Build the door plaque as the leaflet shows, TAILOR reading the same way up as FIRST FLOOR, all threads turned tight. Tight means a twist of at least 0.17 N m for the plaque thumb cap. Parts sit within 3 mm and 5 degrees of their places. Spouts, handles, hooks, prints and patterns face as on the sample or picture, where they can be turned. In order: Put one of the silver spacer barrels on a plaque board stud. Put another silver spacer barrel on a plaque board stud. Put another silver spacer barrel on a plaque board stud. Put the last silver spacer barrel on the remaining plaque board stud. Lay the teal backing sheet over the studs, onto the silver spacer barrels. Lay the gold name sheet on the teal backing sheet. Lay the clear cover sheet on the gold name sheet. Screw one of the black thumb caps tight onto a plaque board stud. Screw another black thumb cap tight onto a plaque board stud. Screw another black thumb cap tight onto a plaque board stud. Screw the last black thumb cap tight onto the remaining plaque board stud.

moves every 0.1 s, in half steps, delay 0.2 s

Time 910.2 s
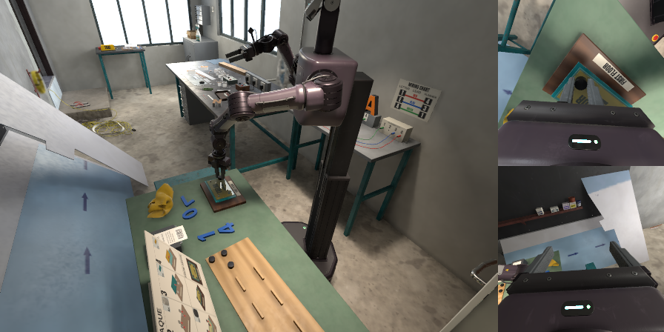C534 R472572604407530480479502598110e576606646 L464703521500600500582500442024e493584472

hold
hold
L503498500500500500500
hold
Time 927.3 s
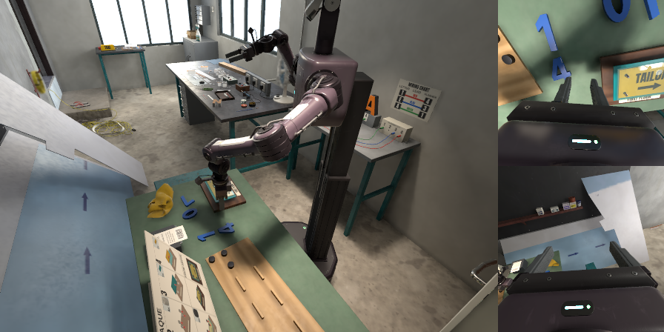C534 R472572603407530480479502598110e576606646 L471695455500600500477500597037e519589412

L510498402500464500500
L511500401500464500500
L513500402499466502500
L512508404499474502500
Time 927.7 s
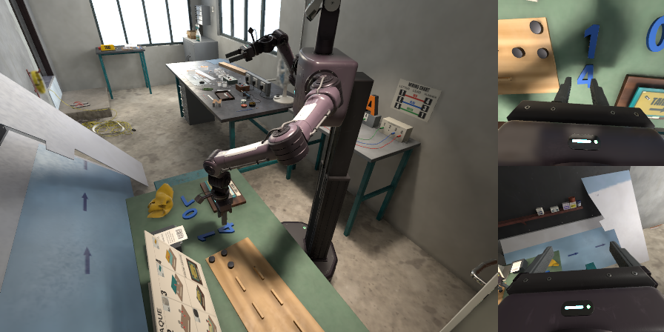C534 R472572603407530480479502598110e576606646 L474696433500600501451500587037e529586404

L511520411500482500500
L509542435500490500500
L505558465
L503558490
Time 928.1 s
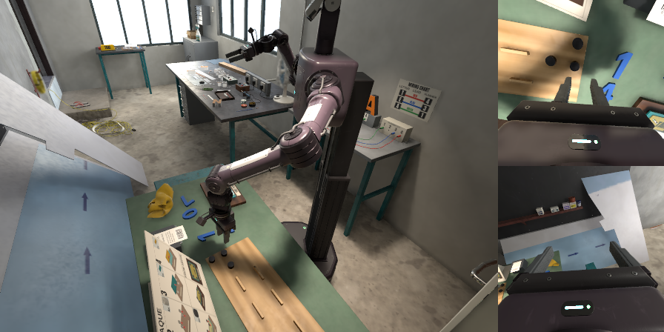C534 R472572603407530480479502598110e576606646 L476701414500600500438500579037e534586402

L501544498
L503522503
hold
L503498500
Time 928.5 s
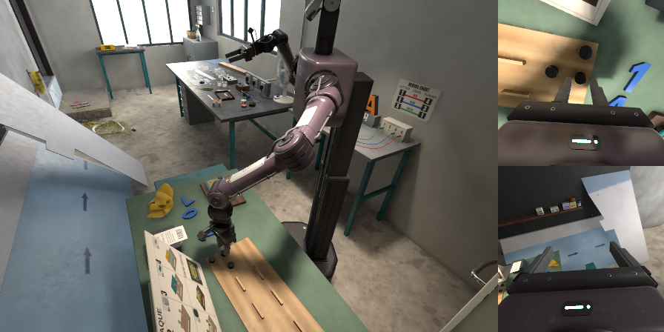C534 R472572603407530480479502598110e576606646 L476711413500600500438500579037e531591404

hold
hold
hold
hold
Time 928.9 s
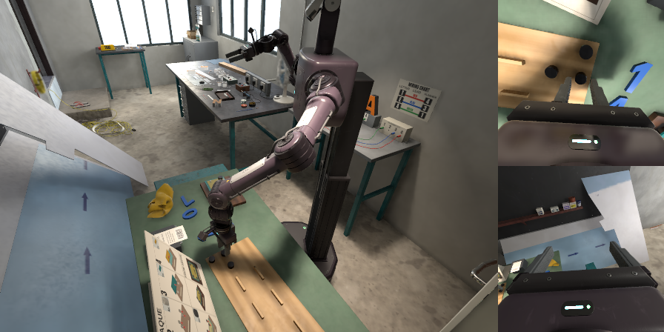C534 R472572603407530480479502598110e576606646 L476711413500600500438500579037e531591404

L502498501
L500498503
hold
L502498501
hold
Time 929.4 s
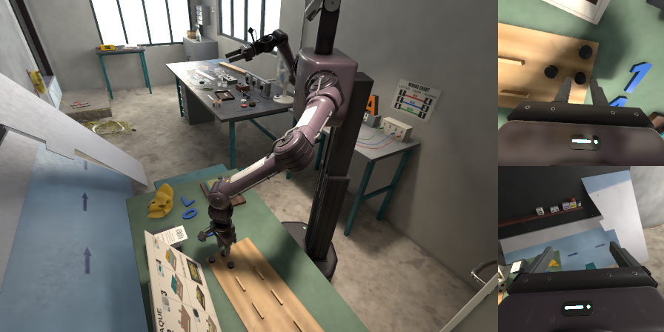C534 R472572603407530480479502598110e576606646 L476711413500600500438500579037e531591404

hold
L501504498
L503510497
L504514498
L503516500
L503514500
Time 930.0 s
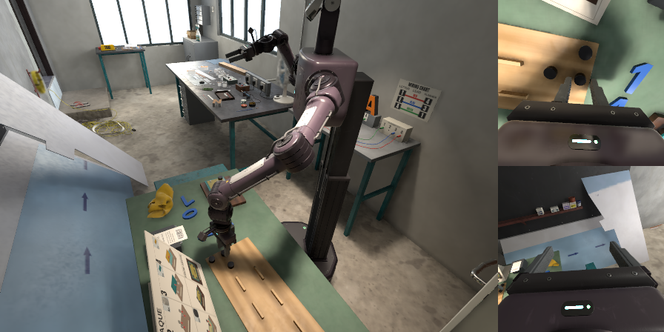C534 R472572603407530480479502598110e576606646 L476712412500600500438500579037e531592405

L503512500
L502506501
hold
hold
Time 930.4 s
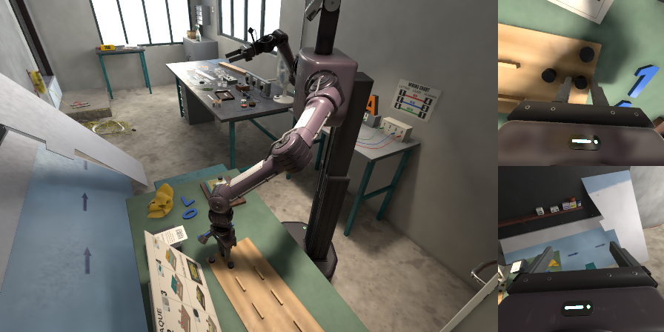C534 R472572603407530480479502598110e576606646 L476715412500600500438500579037e530594406

L501498498500500500478
hold
L502498501
hold
hold
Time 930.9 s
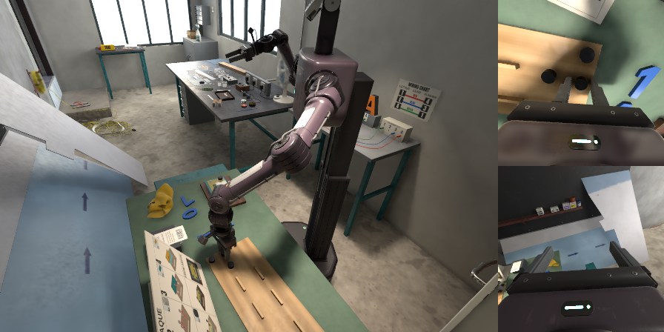C534 R472572603407530480479502598110e576606646 L476715412500600500438500579037e530594406

hold
hold
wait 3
L503480500e498486496
L502460501500496500500
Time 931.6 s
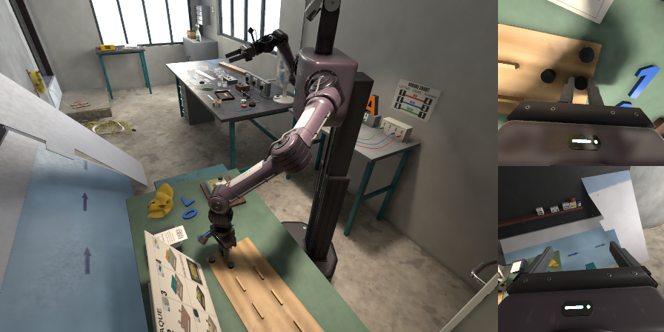C534 R472572603407530480479502598110e576606646 L476715412500600500438500579024e530594406

L502434501500484500500
L502418507500476500500
L497424523500468500500
L492444545500464500500
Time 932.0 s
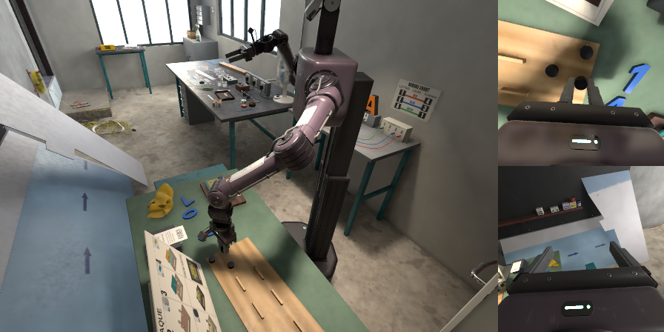C534 R472572603407530480479502598110e576606646 L476705413500600500432500574024e534587402

L486468564500464497500
L483488574500464497500
L484498580500464500500
L485500578500464500500
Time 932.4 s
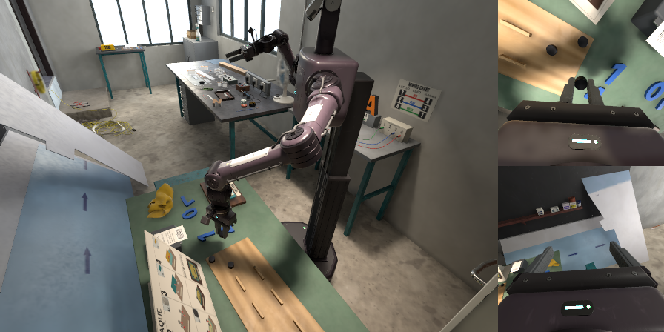C534 R472572603407530480479502598110e576606646 L473695423500600500415500553024e532586403

L485498575500464500500e460514530
L485498575502464501500e462514531
L485498575500464500500e462518534
L485500578500464500500e461520538
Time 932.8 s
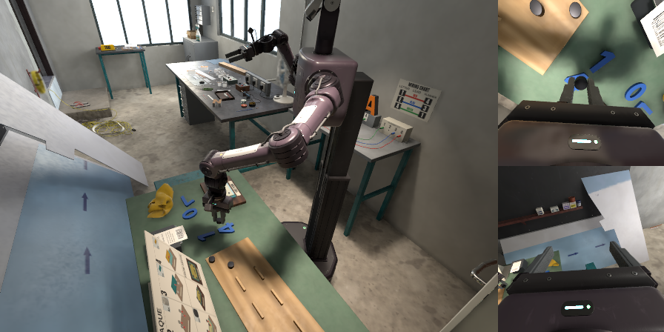C534 R472572603407530480479502598110e576606646 L469695440500600500404500528024e524590409

L484498577500464500500
L484498577500464500500
L485500575500464500500
L485500575500462500500
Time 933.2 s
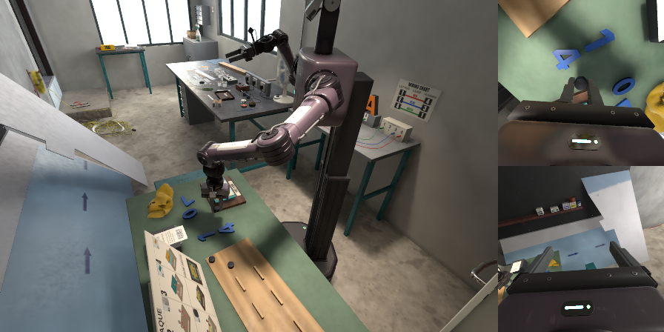C534 R472572603407530480479502598110e576606646 L465695457500600500400500501024e516594417

L485498575500462500500
L485498575500464503500
L485498575502464501500
L483498574500464500500
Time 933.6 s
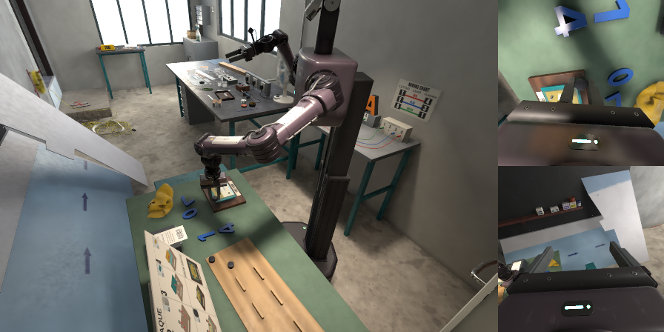C534 R472572604407530480479502598110e576606646 L461695474500600500404500473024e510599428

L483498574500464500500
L485500575500464500500
L484498577500464500500
L483500581500466500500
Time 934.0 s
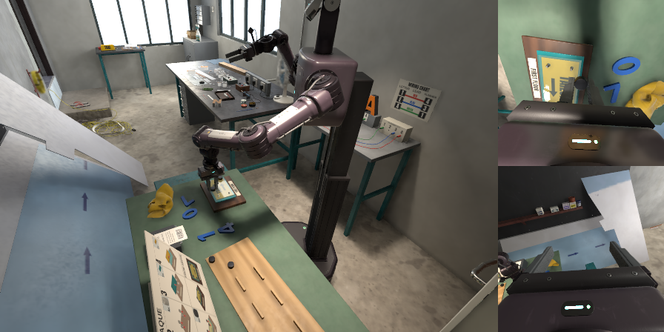C534 R472572604407530480479502598110e576606646 L457695491500600500415500448024e504602441

L481506583500474503500
L484514580500484503500
L488524555500492500500
L497528526
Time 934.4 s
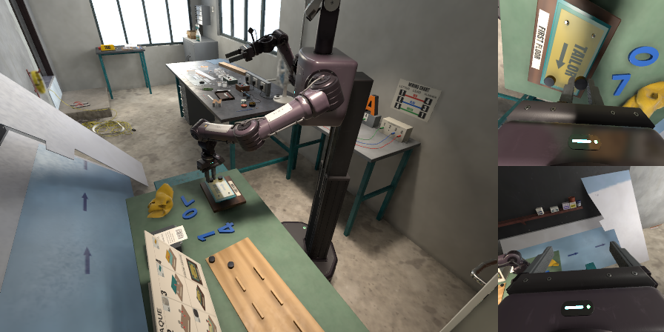C534 R472572604407530480479502598110e576606646 L453696509500600500429500430024e500604460

L501518506502500501500
L501504498
hold
hold
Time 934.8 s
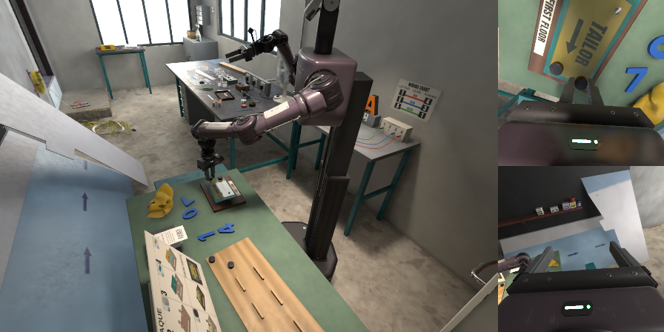C534 R472572604407530480479502598110e576606646 L451701515500600500430500428024e500606466

hold
hold
hold
hold
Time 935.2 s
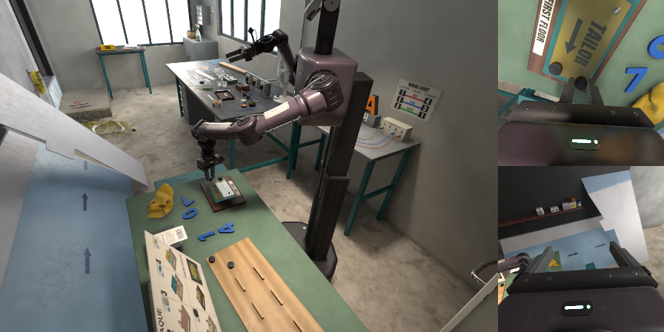C534 R472572604407530480479502598110e576606646 L451701515500600500430500428024e500606466

hold
hold
hold
L504500495
hold
